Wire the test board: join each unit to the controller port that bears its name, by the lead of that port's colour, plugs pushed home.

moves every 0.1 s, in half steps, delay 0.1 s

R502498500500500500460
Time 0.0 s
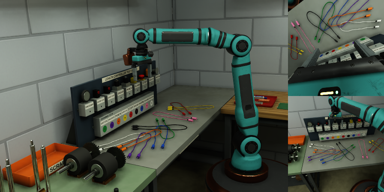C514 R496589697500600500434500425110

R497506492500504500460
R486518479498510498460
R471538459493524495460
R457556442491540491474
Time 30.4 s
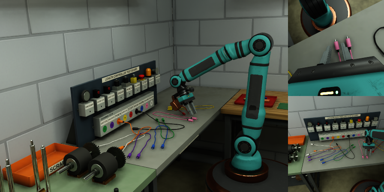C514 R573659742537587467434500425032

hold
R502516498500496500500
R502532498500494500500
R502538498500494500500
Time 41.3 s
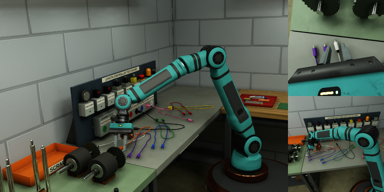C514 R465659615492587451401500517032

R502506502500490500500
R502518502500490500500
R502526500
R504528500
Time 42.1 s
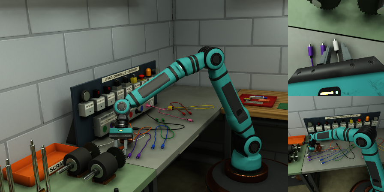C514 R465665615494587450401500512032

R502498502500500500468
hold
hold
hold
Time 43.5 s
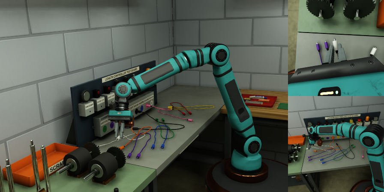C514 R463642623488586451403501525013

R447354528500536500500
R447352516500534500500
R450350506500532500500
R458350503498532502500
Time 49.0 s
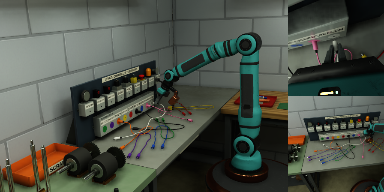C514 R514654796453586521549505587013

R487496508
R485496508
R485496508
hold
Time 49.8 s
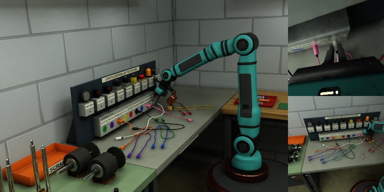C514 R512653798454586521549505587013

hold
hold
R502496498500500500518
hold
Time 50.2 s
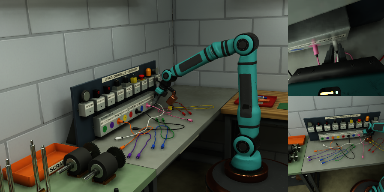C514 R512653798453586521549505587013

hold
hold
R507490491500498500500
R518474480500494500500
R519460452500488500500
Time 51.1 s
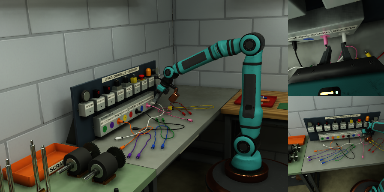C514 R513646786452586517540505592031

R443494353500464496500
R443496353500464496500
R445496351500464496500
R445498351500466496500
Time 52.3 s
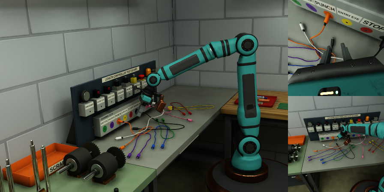C514 R484647710456590493486501599031

R425516366502476500500
R421522372500476498500
R418524382500476498500
R426532400500480498500
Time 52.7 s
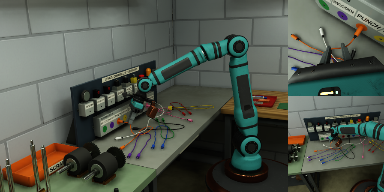C514 R471650687459590488473500596031

R441534424500484500500
R463534454500490500500
R481526476
R493516493
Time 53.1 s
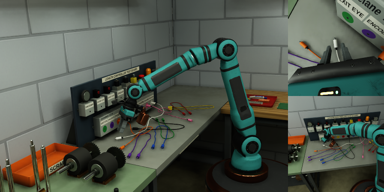C514 R460657672461591485463500593031

hold
hold
hold
hold
hold
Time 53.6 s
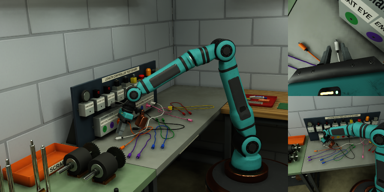C514 R459659671461591484463500593031

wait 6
R504514502500502502500
R506530503500504502500
R506536503
R504528502
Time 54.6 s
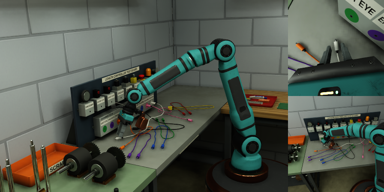C514 R459662672460591485464500593031

R502516500
hold
R502500500
hold
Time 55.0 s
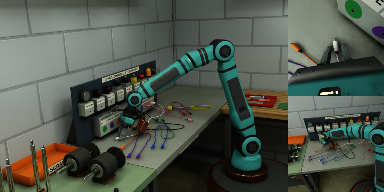C514 R459666672460591485464500593031

R502496500500500500468
hold
hold
hold
hold
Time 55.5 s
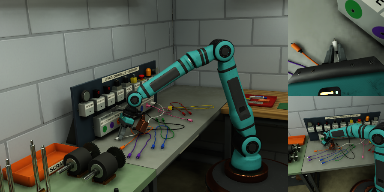C514 R459666671460591485464500593013

hold
R504474502498500500500
R507446505
R516408514
R525384523498500502500
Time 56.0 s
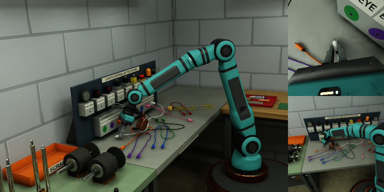C514 R460661672460590484464501593013

R536366536496500502500
R543358545494502503500
R551362559496504500500
R556366570496508500500
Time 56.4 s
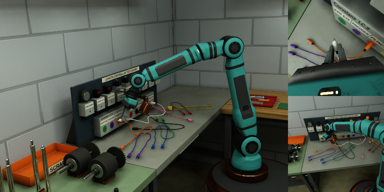C514 R467635680459590482465503594013

R561374582498510500500
R564380589498514500500
R567388595500516498500
R569392599500518498500
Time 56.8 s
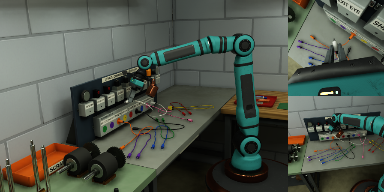C514 R476617692458589483471504596013

R572398605500518498500
R573402609500520500500
R573410613500520500500
R575416616500522500500
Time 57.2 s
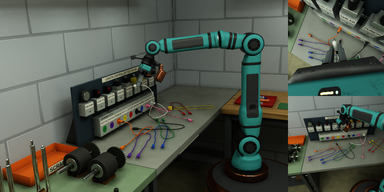C514 R488599710457590487482505598013

R578422620498522500500
R578426624498522500500
R578432626500522500500
R579438628500524500500
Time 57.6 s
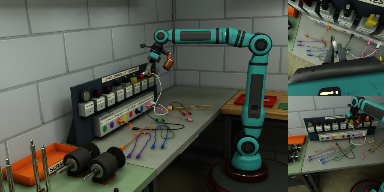C514 R503584734456589492496507600013

R581446630500524500500
R581452634500526500500
R582464636500526500500
R578482640500526500500
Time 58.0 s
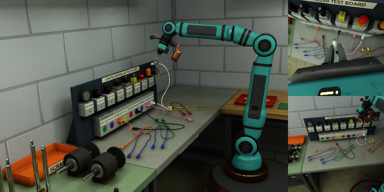C514 R516577754455589497508507599013

R572510641500526502500
R564540638500526502500
R546576624500528502500
R528604608500530500500
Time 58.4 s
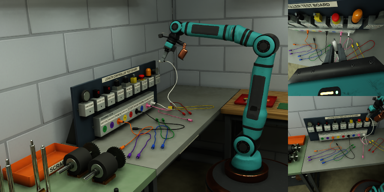C514 R529581780454588504525509596013

R505630582498530500500
R487644560498530502500
R470646542498528502500
R461636532500524502500
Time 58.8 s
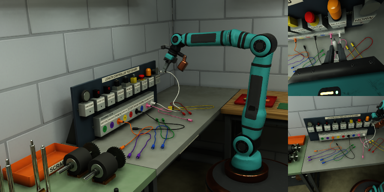C514 R529601792454588510539510591013

R455606529500516500500
R457570527500510500500
R466536520
R477514513
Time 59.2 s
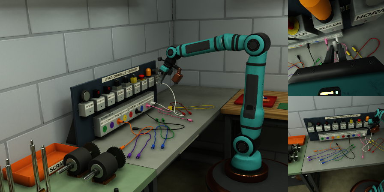C514 R521619797455588514548510587013

R489502505
hold
hold
hold
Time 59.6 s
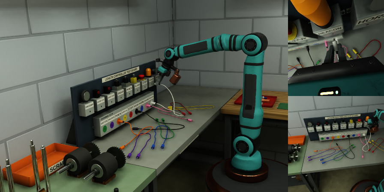C514 R519620798455588514548510587013

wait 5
R502498498
hold
hold
R490498503
R481500508
R477500511
R483498508
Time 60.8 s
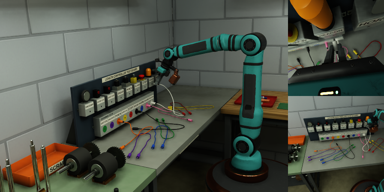C514 R517620799455588514549510587013

R487496506
R489496505
R485498508
R485498508
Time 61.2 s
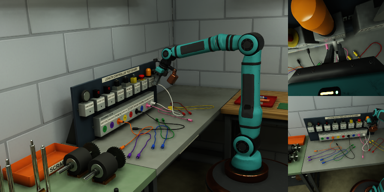C514 R515620800456589514549510587013

R485498508
R489498505
R496498502
R502498498
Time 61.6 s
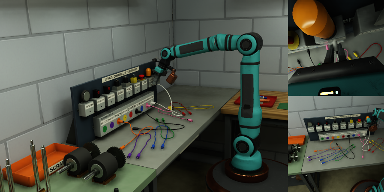C514 R513620801456589514548510587013

R504498498
hold
hold
hold
R502498498500500500518
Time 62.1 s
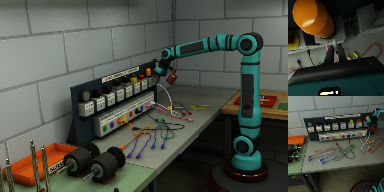C514 R513620801455588514549510587013

hold
hold
hold
R506494497
R519482492500496500500
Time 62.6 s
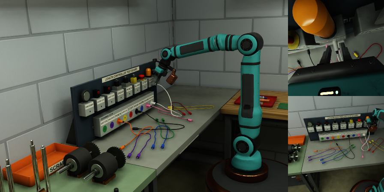C514 R514620801455588514549510587031

R539468486502492500500
R568474476504478502500
R595494471508462501500
R611536482510448501500
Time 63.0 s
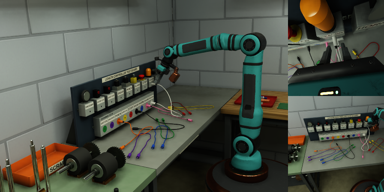C514 R521617798454588512542509590031

R610570494512442501500
R583608503512446503500
R555630502510454503500
R526640499506470501500
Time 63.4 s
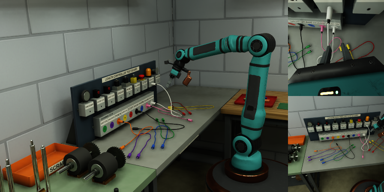C514 R538630797450587503510503599031

R514636498504482500500
R506614499
R504588500502496500500
R502556498
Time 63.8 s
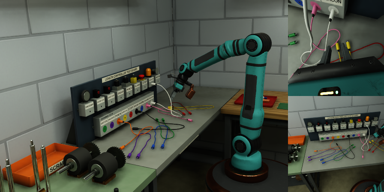C514 R540653797450586499499501600031

R502532498
R502512498
hold
hold
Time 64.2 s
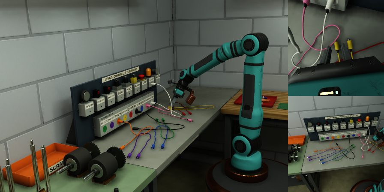C514 R540659797449586499498500600031

hold
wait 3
R500518500500502500492
R502534500
R502542500
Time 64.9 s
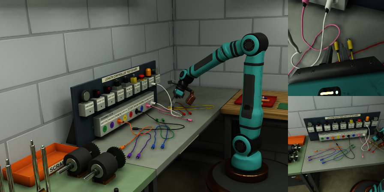C514 R540660797450586499499500600023

R502530498
R500516498
R500506498
hold
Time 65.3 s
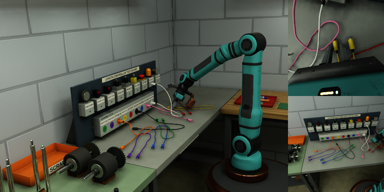C514 R540666797450586499499500600023

hold
R502498500500500500476
hold
hold
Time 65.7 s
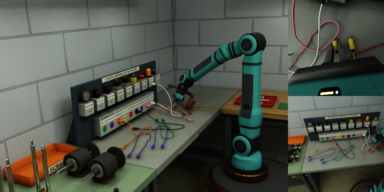C514 R540666797450586499499500600014

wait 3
R515484492500488496500
R529466487499474492500
R540440475501450488500
R540426465500432484500
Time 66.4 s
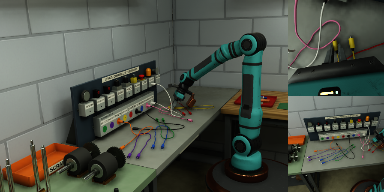C514 R542664796451587496493501600013

R533420454502414482500
R524418449504404481500
R514422444504398485500
R507426441505396487500
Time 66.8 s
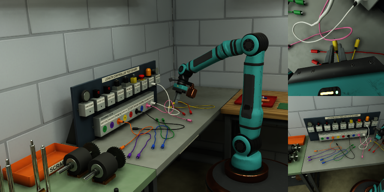C514 R548651789467592478449502586013

R501430436503396492500
R494434432502396496500
R486440429500398498500
R480448430500398500500
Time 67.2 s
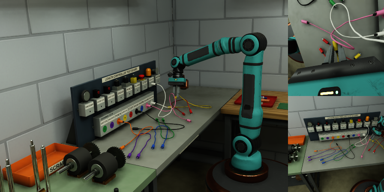C514 R548638777493594467406504533013

R474456430498398500500
R470462433498396500500
R466468433498398500500
R463474436498398500500
